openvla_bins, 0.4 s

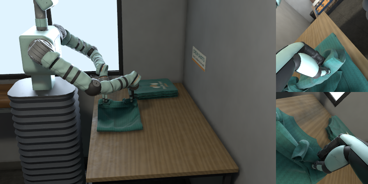R -41 48 1817, 0 92 38, -3 -38 92, 4, tips 13 22 105, 18 39 104, 4 39 105. L -213 55 1801, 1 93 38, -28 -36 89, 4, tips 12 -29 105, 17 -46 105, 4 -45 105. Base. Camera 856, 0 -92 -38

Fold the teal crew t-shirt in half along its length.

127 148 150 128 128 128 1 128 128 128 128 128 128 128 128 128 127 148 150 128 128 128 0 128 128 128 128 128 128 128 128 128 128 128 128
